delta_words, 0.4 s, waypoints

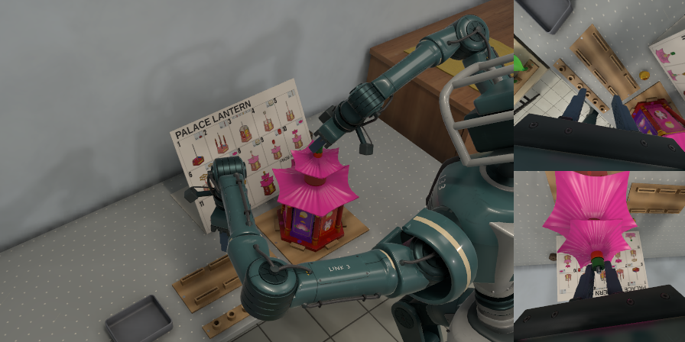R 163 885 1050, -39 86 32, -64 -1 -77, 20. L -46 1002 849, 0 100 -1, 32 0 95, 47. Base. Camera 1175, 1 68 73, 100 -2 0

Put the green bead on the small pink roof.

R down 2 open 12 L right 0
